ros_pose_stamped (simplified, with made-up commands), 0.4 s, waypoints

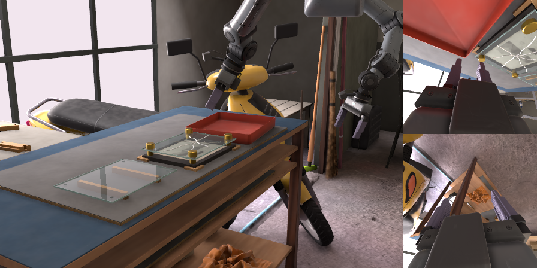R -67 -121 832, 30 0 -95, -73 65 -23, 94. L 333 342 990, 47 7 -88, -22 97 -4, 37. Base. Camera -167 1670 1260, 36 -90 -25, -93 -37 0
right_pose: {position: {x: -0.0673, y: -0.1210, z: 0.8322}, orientation: {x: -0.414, y: 0.898, z: -0.064, w: 0.137}}
right_gripper: {position: 0.0940}
left_pose: {position: {x: 0.3331, y: 0.3418, z: 0.9904}, orientation: {x: -0.114, y: 0.963, z: 0.006, w: 0.245}}
left_gripper: {position: 0.0370}
base: {forward: 0.0000, left: 0.0000, turn_left: 0.000}

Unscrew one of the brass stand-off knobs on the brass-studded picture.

right_pose: {position: {x: -0.0671, y: -0.1210, z: 0.8321}, orientation: {x: -0.414, y: 0.898, z: -0.064, w: 0.136}}
left_pose: {position: {x: 0.2933, y: 0.3814, z: 0.9909}, orientation: {x: 0.273, y: 0.953, z: 0.054, w: 0.121}}
base: {forward: 0.0000, left: -0.0002, turn_left: 0.000}
